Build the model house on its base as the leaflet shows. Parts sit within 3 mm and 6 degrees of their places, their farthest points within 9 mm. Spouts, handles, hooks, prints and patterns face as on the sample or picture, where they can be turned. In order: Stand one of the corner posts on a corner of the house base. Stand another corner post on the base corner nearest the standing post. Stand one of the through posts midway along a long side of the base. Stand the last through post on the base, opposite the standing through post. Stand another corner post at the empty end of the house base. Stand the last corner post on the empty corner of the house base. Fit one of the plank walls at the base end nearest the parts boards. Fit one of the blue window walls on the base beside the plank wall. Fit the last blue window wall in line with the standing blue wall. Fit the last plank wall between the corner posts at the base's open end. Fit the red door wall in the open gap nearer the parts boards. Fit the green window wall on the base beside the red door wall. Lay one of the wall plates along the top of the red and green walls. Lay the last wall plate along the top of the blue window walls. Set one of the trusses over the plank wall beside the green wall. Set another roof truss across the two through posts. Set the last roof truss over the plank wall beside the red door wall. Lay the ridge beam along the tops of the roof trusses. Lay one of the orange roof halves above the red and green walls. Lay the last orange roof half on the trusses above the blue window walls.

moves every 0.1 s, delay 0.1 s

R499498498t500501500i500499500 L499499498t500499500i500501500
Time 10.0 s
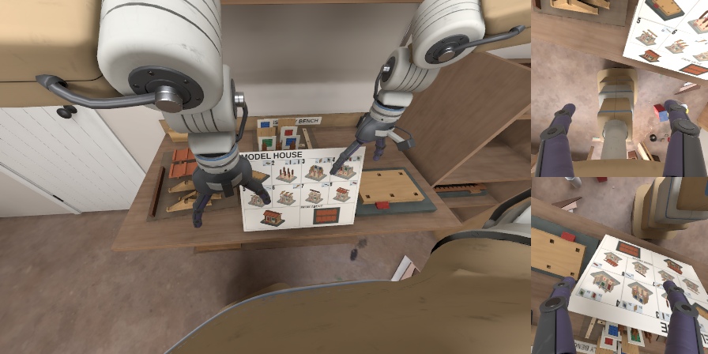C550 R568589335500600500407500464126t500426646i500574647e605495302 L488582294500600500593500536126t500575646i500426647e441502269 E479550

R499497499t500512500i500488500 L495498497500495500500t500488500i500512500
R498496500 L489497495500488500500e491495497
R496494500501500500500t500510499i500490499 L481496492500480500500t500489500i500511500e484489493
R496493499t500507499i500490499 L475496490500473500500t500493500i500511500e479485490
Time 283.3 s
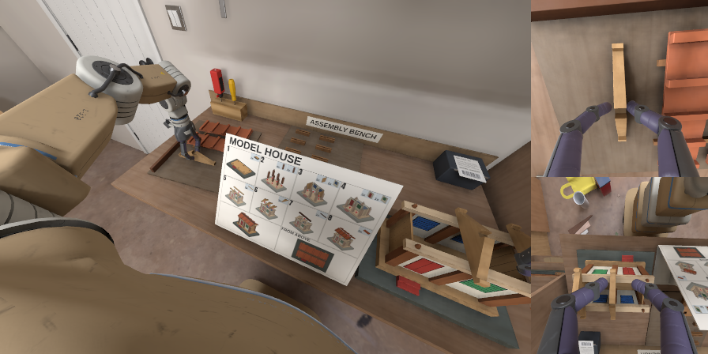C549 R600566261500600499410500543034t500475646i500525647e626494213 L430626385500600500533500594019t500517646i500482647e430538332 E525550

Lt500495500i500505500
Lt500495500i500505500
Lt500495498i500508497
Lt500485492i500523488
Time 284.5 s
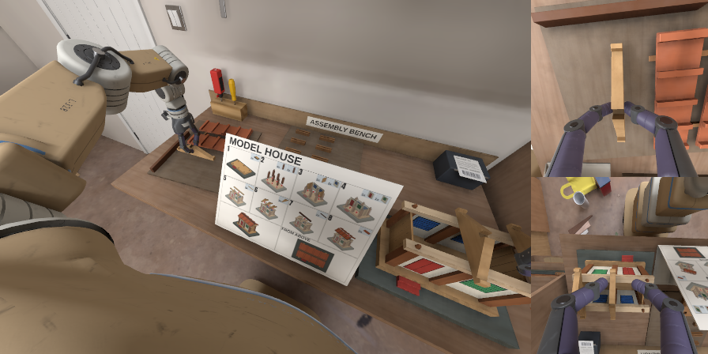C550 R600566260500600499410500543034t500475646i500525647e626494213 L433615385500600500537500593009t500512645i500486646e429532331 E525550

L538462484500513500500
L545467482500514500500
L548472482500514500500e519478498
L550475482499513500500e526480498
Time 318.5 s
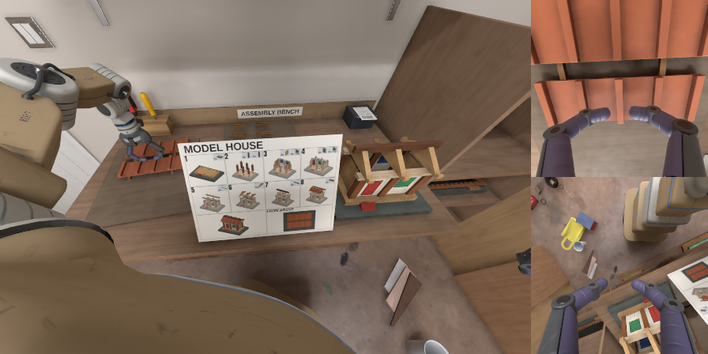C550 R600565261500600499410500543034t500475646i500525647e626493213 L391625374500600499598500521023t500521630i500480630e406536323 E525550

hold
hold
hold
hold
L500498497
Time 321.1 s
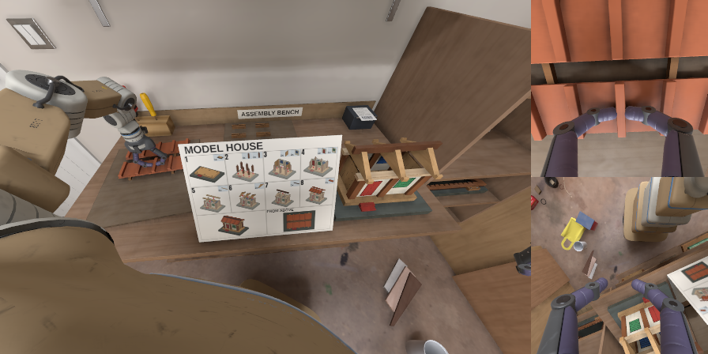C549 R600566261500600499410500543034t500475646i500525647e626494213 L391633374500600500598500521007t500514629i500490630e406541324 E525550

L503490499
L507483499t500483489i500523483
L518478500501499500500t500484490
L529476502503498501500i500524483
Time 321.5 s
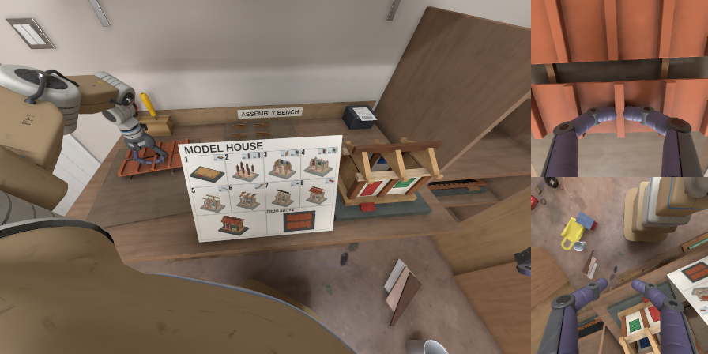C549 R600566261500600499410500543034t500475646i500525647e626494213 L393629374500600501598500521006t500512629i500489630e405539323 E525550

L540473504504497501500
L546470505504496501500
L548469505505496501500
L549469504505496501500
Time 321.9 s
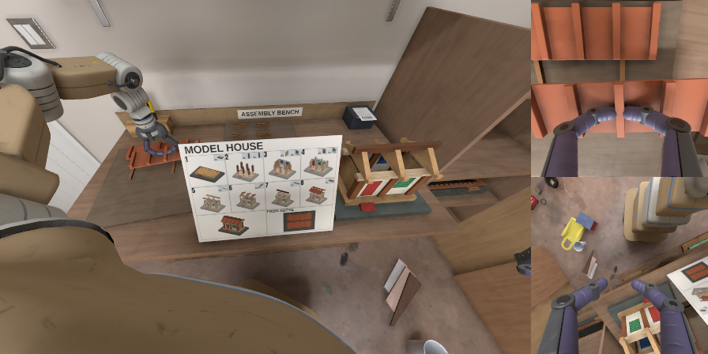C549 R600566261500600499410500543034t500475646i500525647e626494213 L410618377498600507597500526006t500512630i500489630e403531321 E525550

L548469503505496501500
L547468501505496502500e520481508
L548467499505496502500e522478507
L546467497504496501500e525476506
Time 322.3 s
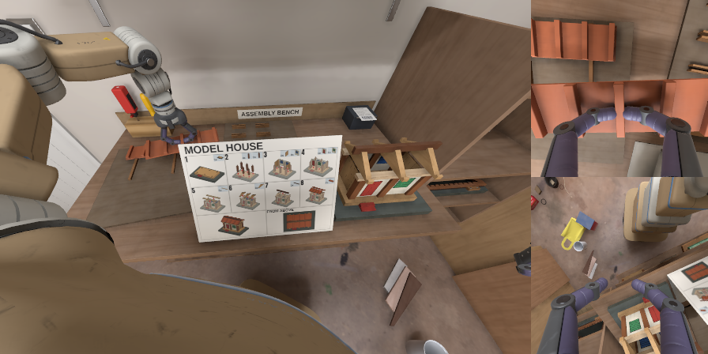C549 R600566261500600499410500543034t500475646i500525647e626494213 L430605379495599514595500531006t500512630i500489630e407525323 E525550

L546467496504496501500e529474505
L545466495504496501500e532472503
L545465493505496502500e536470501
L545465492505496502500e539469498
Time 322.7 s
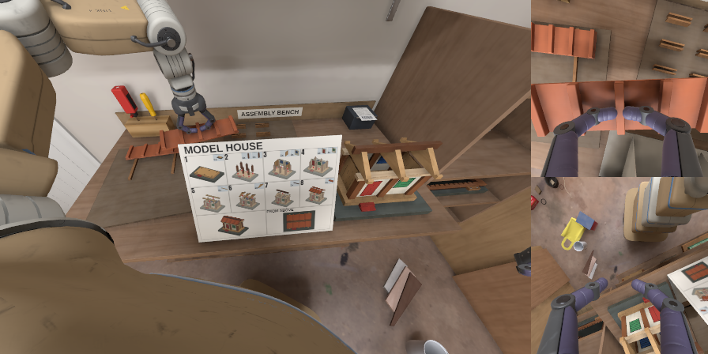C549 R600566261500600499410500543034t500475646i500525647e626494213 L449591378492598521593500537006t500512630i500490631e418514325 E525550

L543466492504496502500e541472496
L540468492504497502500e540475494
L532474493503497501500e534480493
L522482494502498501500e525487494
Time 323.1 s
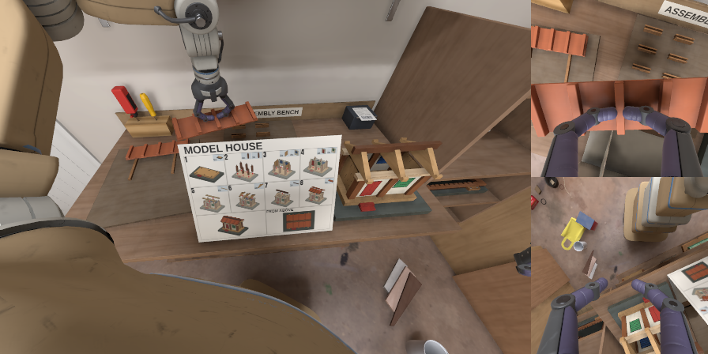C549 R600566261500600499410500543034t500475646i500525647e625494213 L466578375488596527591500541006t500512630i500490631e433502323 E525550

L511490496501499500500
hold
hold
hold
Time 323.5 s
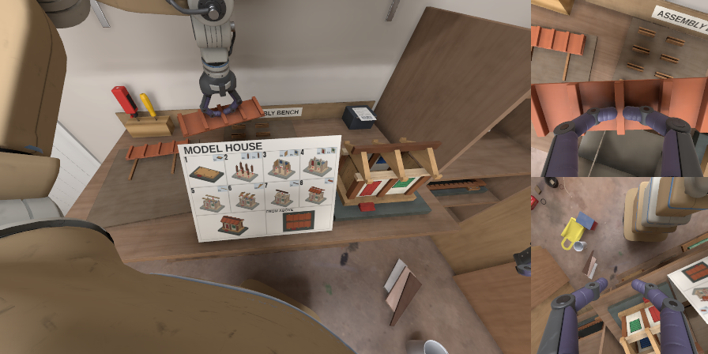C549 R600566261499600499410500543034t500475646i500525647e625494213 L471575374487595528590500543006t500512630i500490631e439498321 E525550

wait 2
L498499499
hold
L498499500
hold
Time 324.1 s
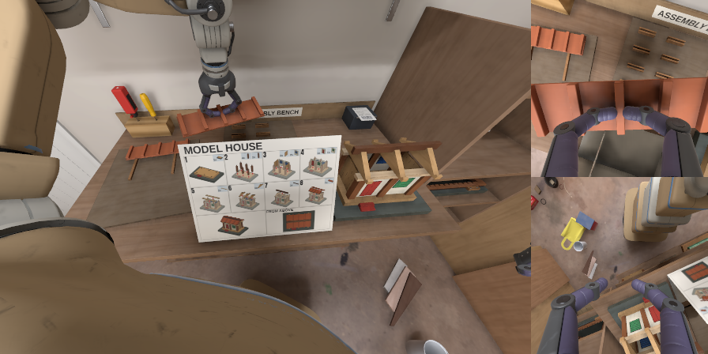C549 R600566261499600499410500543034t500475646i500525647e625494213 L470575374487595527590500543006t500512630i500490631e439498321 E525550

Lt500484489i500524481
hold
B501499497
B505495487
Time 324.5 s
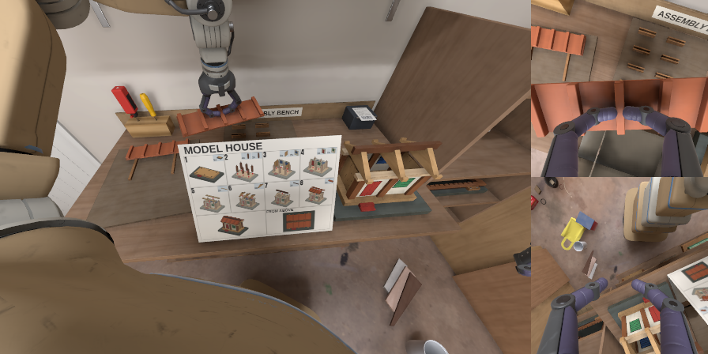C549 R600566261499600499410500543034t500475646i500525647e625494213 L470575375487595527590500543006t500512630i500490631e439498321 E525550

B510489473
B515483459
B520478445
B523474435
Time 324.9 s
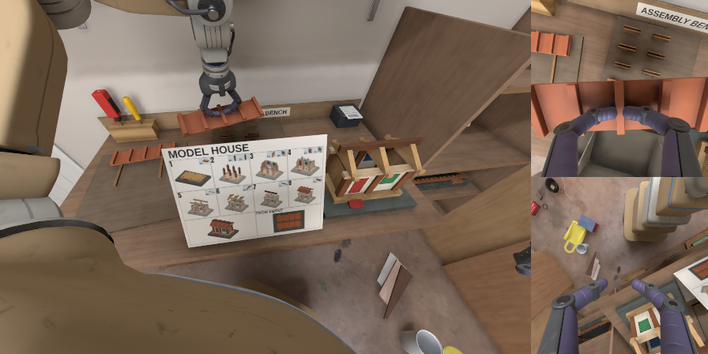C549 R601566261500600499410500543034t500475646i500525647e627494213 L471575375487595527590500543006t500512630i500490631e441498321 E525550

B525472430
B526470426
L499498497 B526469426
B524471429
